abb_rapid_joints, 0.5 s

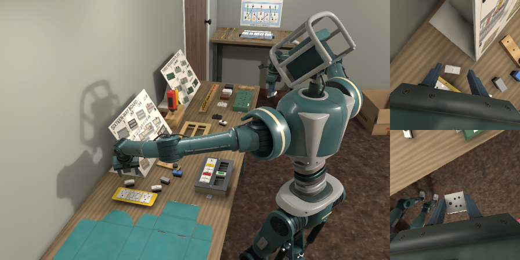R joints 98 51 -105 68 -82 82 -10, 555 -393 213, 2 1 -100, 43 -90 0, 44. L joints 79 60 -106 52 -63 50 -42, 554 519 75, 32 -16 -93, -41 -91 1, 62. Torso joints 470. Base. Camera -600 961 1047, 69 -49 -53, -59 -81 -2
T_ROB_R: MoveAbsJ [98.4,51.3,-105.2,68.5,-81.7,82.4,-9.7], vmax, fine, tool0;
T_ROB_R: g_MoveTo 43.6;
T_ROB_L: MoveAbsJ [78.5,60.0,-105.5,52.3,-62.9,50.2,-41.8], vmax, fine, tool0;
T_ROB_L: g_MoveTo 61.7;
Set_torso [469.8];
Set_base [0.0,0.0,0.0];

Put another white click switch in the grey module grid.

T_ROB_R: MoveAbsJ [98.4,51.3,-105.2,68.6,-81.7,82.4,-9.7], vmax, fine, tool0;
T_ROB_R: g_MoveTo 30.2;
T_ROB_L: MoveAbsJ [78.6,61.0,-105.9,53.3,-63.4,49.4,-39.7], vmax, fine, tool0;
